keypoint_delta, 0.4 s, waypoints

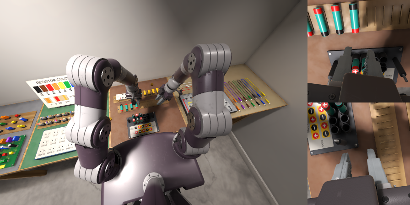R 33 599 380, -46 88 -12, -23 1 97, 30. L -125 623 383, 0 100 -1, 100 0 -3, 25. Base. Camera 742, 0 85 52, 100 0 0

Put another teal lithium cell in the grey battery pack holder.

R500500500500500500500500500 L487539535498499513500499491 B500500500
